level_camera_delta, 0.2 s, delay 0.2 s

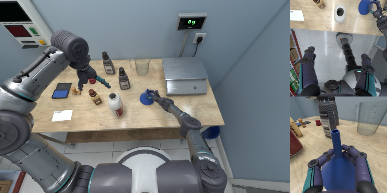R 21 732 471, -70 26 67, 69 0 72, 13, tips 0 -13 96, 8 10 97, -8 11 97. L -182 371 264, 0 100 0, 100 0 4, 83, tips 0 50 96, 8 -49 97, -8 -49 97. Camera 817, 0 86 52, 100 0 0

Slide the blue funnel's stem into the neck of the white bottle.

R497456499510497494488t500513495i500491496m500489496 L503504511506523494487t500489500i500511500m500511500
